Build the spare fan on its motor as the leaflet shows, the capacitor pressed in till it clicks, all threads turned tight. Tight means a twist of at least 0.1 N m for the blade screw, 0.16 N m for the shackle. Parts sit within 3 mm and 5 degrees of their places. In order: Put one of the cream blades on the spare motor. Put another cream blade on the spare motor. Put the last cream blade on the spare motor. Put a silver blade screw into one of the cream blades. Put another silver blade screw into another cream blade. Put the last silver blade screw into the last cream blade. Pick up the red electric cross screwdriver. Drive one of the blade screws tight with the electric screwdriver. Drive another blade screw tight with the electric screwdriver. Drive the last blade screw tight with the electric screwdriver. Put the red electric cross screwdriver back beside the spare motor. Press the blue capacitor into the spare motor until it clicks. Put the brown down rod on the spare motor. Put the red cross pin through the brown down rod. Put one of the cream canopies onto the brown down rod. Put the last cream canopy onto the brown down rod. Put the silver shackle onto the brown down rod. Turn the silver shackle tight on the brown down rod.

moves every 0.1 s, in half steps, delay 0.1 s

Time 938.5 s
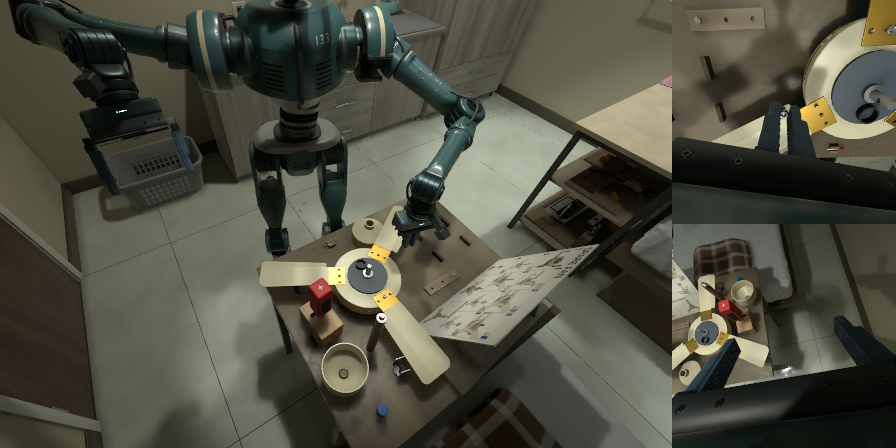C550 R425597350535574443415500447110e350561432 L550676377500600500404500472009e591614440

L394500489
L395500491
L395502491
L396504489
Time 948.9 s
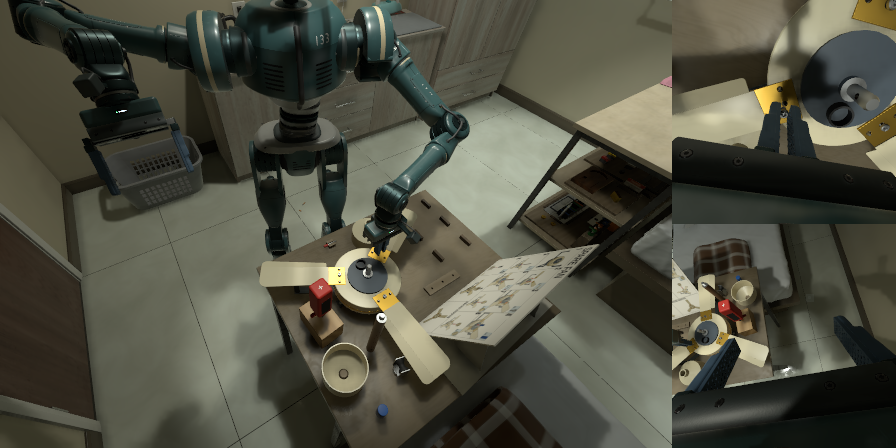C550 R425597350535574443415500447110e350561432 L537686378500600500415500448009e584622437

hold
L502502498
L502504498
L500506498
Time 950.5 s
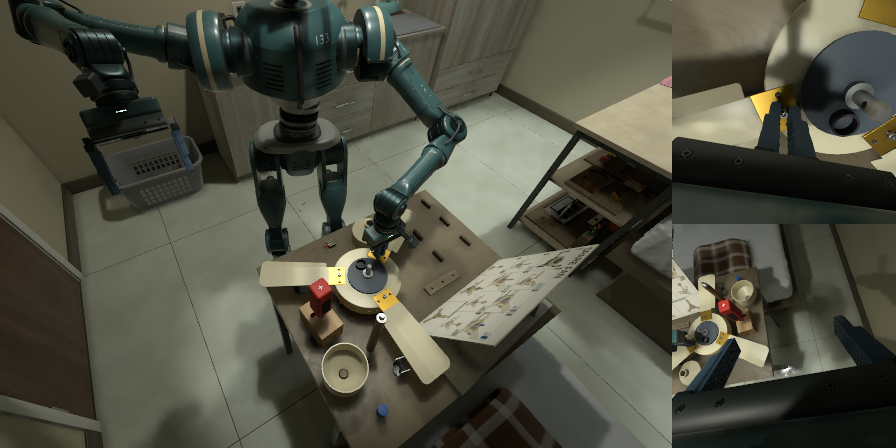C550 R425597350535574443415500447110e350561432 L537690378500600500414500448009e583623437

hold
hold
hold
L500500498500500500510
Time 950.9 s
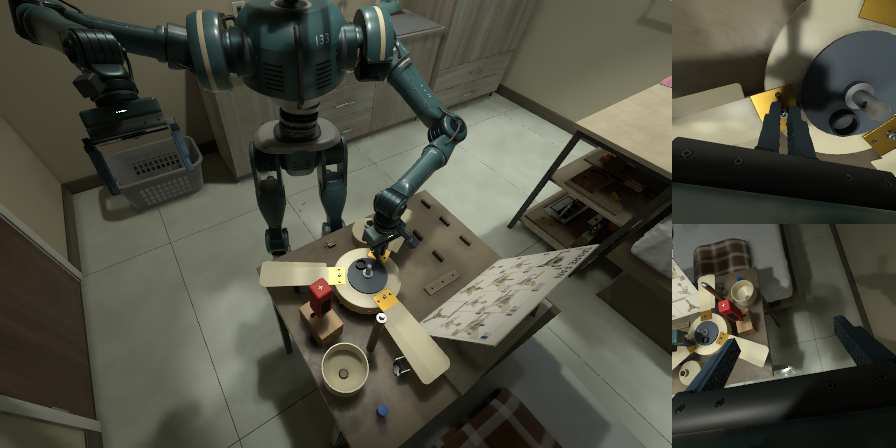C550 R425597350535574443415500447110e350561432 L537690378500600500414500448009e583623437

L500500498500500500508
hold
hold
L500496500
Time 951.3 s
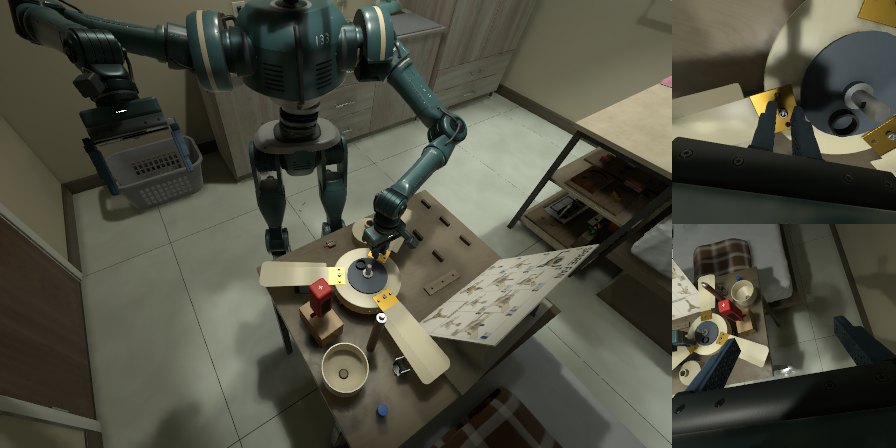C550 R425597350535574443415500447110e350561432 L537690378500600500414500448017e582623437

L500478500
L500462500
L500454500
L500460502
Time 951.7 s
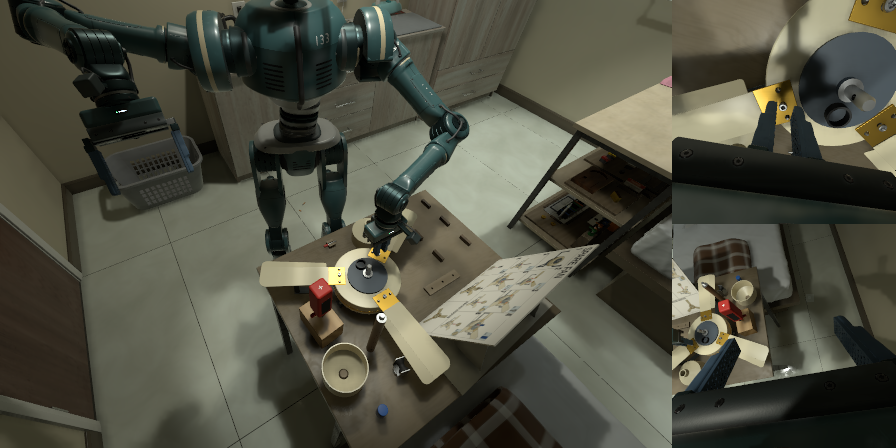C550 R425597350535574443415500447110e350561432 L537683378500600500414500448017e584621436

L500474500
hold
hold
hold
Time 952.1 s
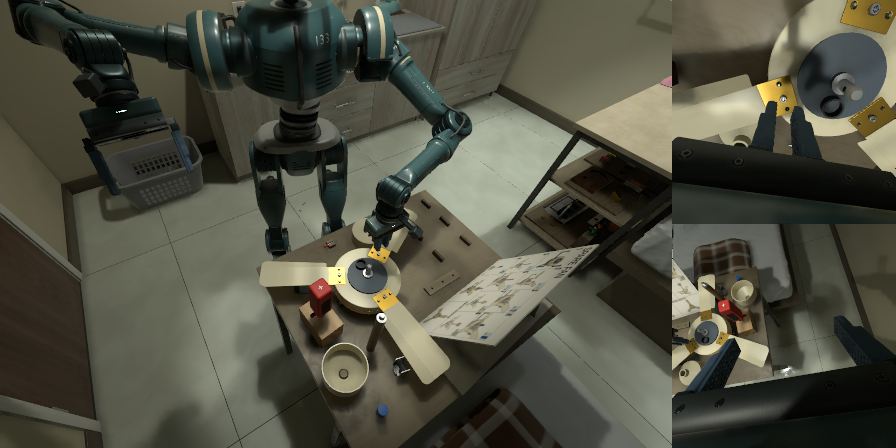C550 R425597350535574443415500447110e350561432 L537680378500600500414500448017e584620436

hold
B500500501
B500502508
B500506520
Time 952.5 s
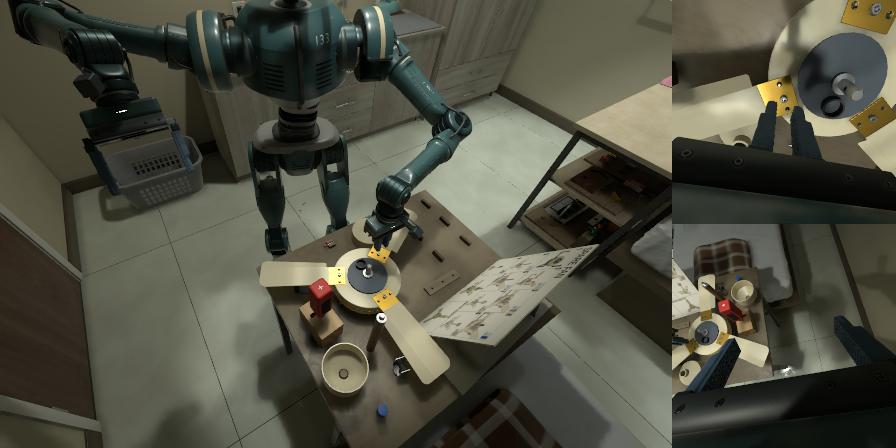C550 R426597350536574443415500447110e350561432 L538680378500600500415500448017e584620436

B500510533
L504502501 B500513546
B500516556
B500518564
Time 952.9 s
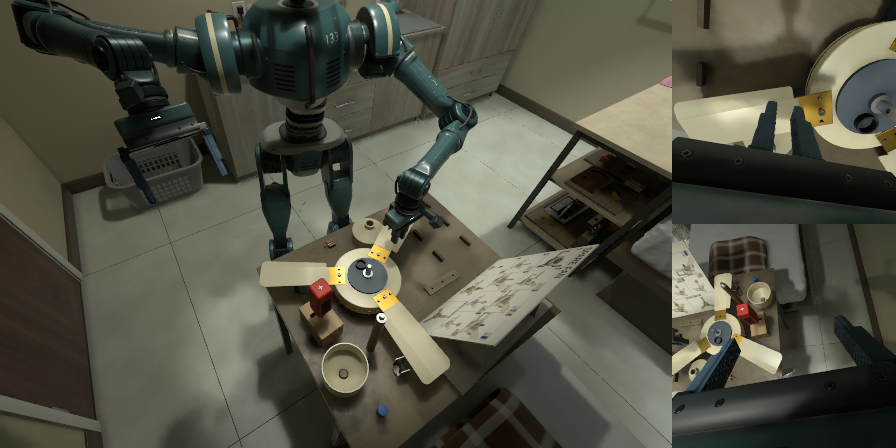C550 R449597346543574449423500436110e364561417 L556680389500600500422500437017e595620453

B500520570
B499521574
B499521575
B499521574
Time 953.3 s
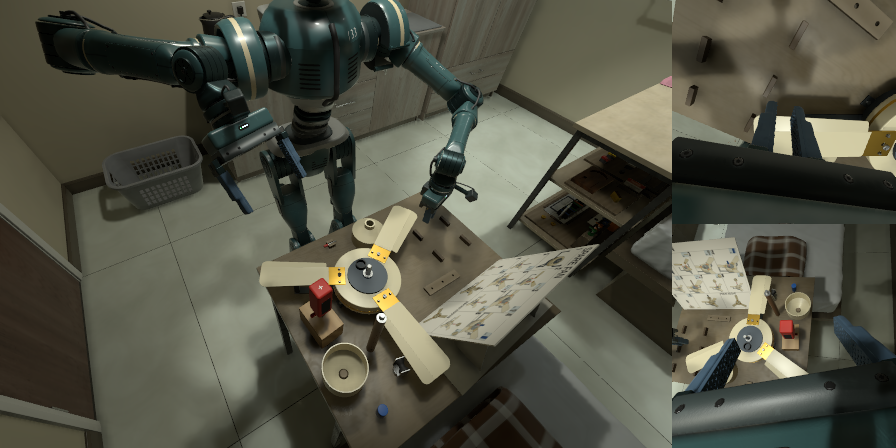C550 R488597346553574459439500421110e389561397 L583680412500600500438500422017e607620483

B500520570
B500518564
B500515555
B500512544
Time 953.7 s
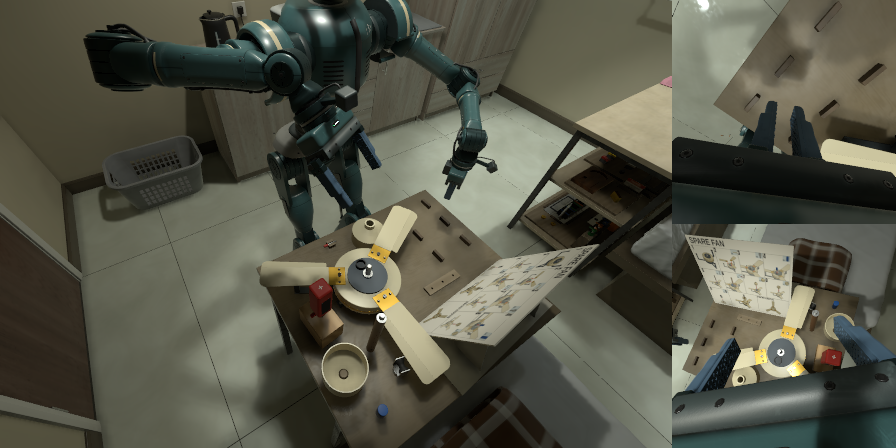C550 R522597354560574470455500410110e415561384 L603680437500600500454500411017e612620511

B500509532
B500505519
hold
hold
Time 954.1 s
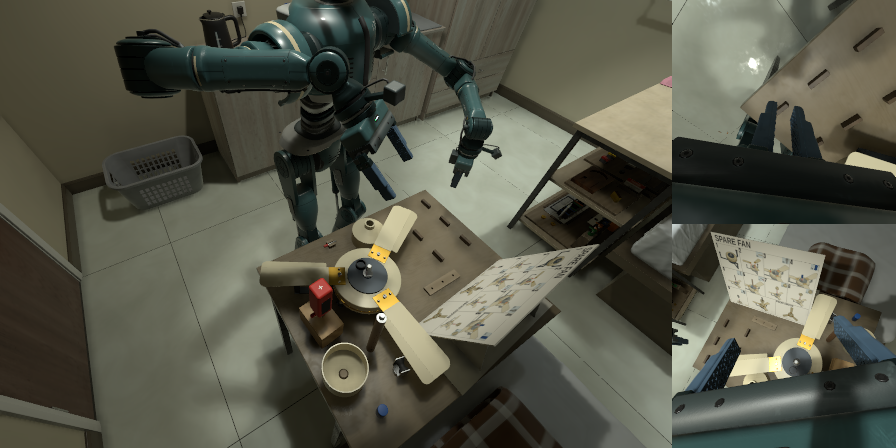C550 R533597358562574474462500408110e424561381 L608680446500600500460500408017e612620521

R490514492503504504460 B500500500
R481530487508508509460
R470550479511512514460
R458564471516516519468
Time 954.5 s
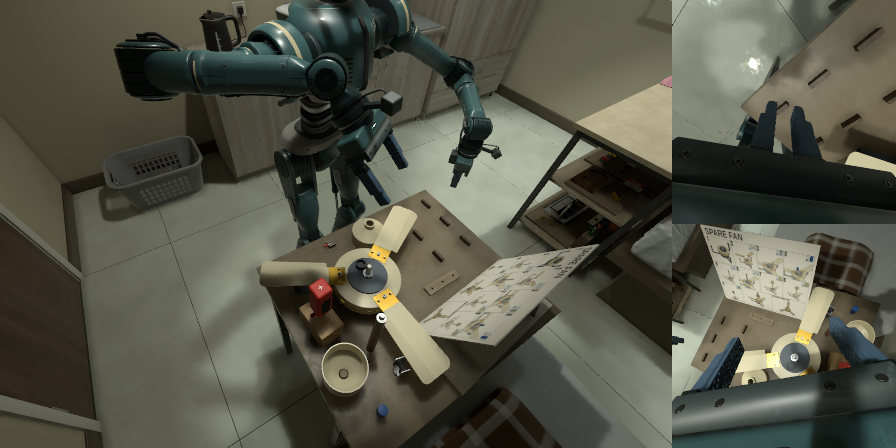C550 R530601356557578475458501409096e424561381 L608680446500600500460500408017e612620521

R453572466519518523500
R451574467519520523500
R451574468517520523500
R451574468517520523500
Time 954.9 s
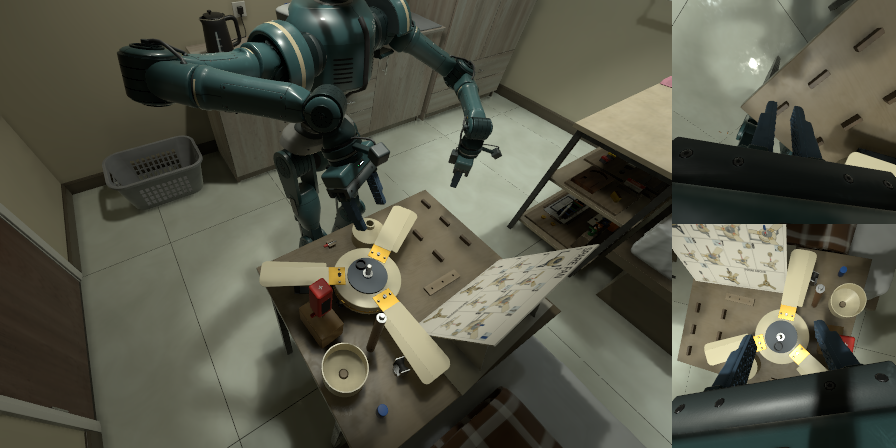C550 R520617349540589479445505416068e425563380 L608680446500600500460500408017e612620521

R451574468517520523500
R449576469519520523500
R449576467519520523500e530500484
R451576468517520523500e535502481
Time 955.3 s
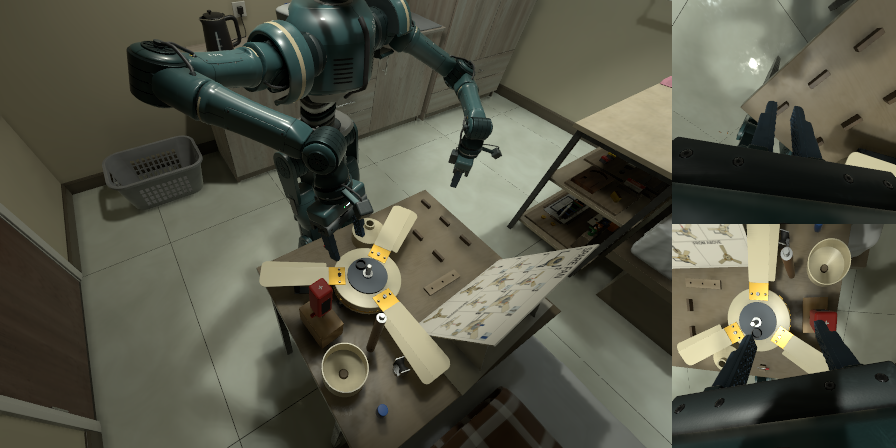C550 R508635341519597488431505428068e431562377 L608680446500600500460500408017e612620521

R454576470517518523500
R458572473516516521500
R468556480511514516500
R477538486508510511500
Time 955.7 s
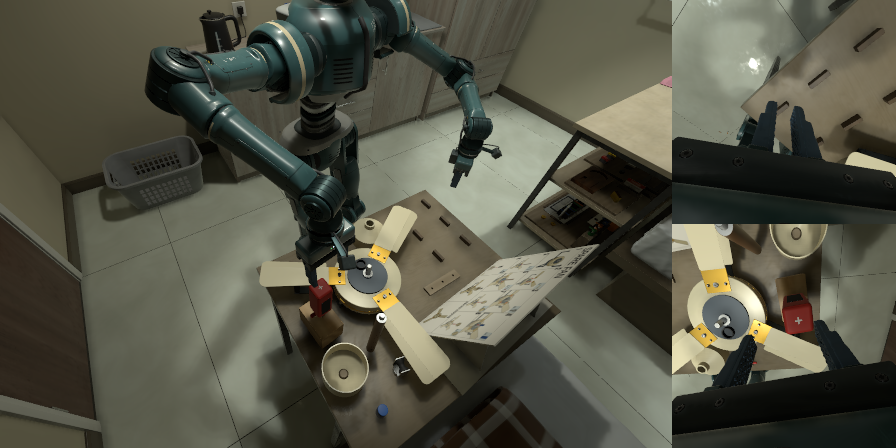C550 R499649336504600498423501436068e438562373 L608680446500600500460500408017e612620521

R488518492
hold
R500500500
hold
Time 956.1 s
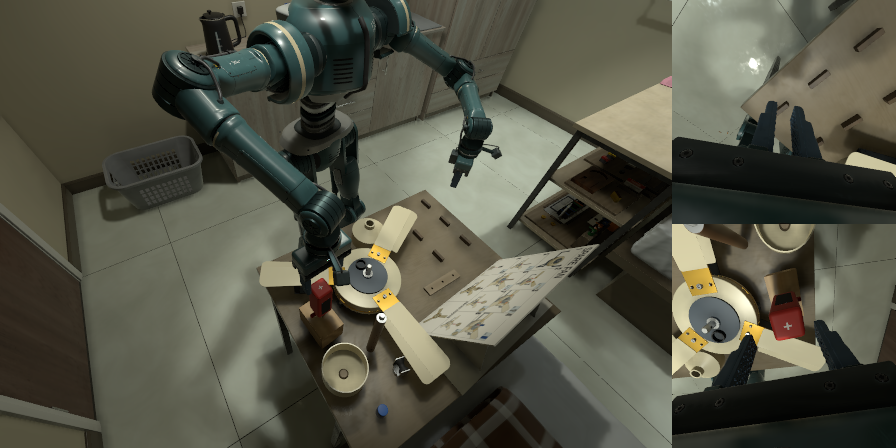C550 R497653335500600500421500439068e441563372 L608680446500600500460500408017e612620521

hold
hold
hold
hold
